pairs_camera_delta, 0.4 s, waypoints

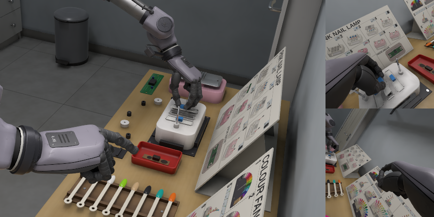R -95 106 695, 35 66 66, 83 -54 10, 0, tips 32 78 95, 26 110 122, 5 41 64, -11 37 59, -27 36 54. L 60 -14 1285, -10 94 32, -90 -22 38, 13, tips 15 -34 124, 22 -59 125, 5 -63 125, -12 -43 56, -28 -40 51. Base. Camera 759, 10 -84 -53

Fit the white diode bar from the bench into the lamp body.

R: position x=+0 y=+0 z=-1 thumb thumb_x=+0 thumb_y=+1 thumb_z=+0 index index_x=+0 index_y=+0 index_z=+0 middle middle_x=+0 middle_y=+0 middle_z=+0 ring ring_x=+0 ring_y=+0 ring_z=+0 little little_x=+0 little_y=+0 little_z=+0 | L: position x=-3 y=+13 z=+7 rotation rx=-0.3 ry=+0.4 rz=+0.4 grip=-13 thumb thumb_x=-1 thumb_y=-7 thumb_z=-2 index index_x=+0 index_y=+0 index_z=+0 middle middle_x=+0 middle_y=+7 middle_z=-3 ring ring_x=+0 ring_y=+1 ring_z=+0 little little_x=+0 little_y=+1 little_z=+1 | base forward=+0 left=+0 turn_left=+0.0
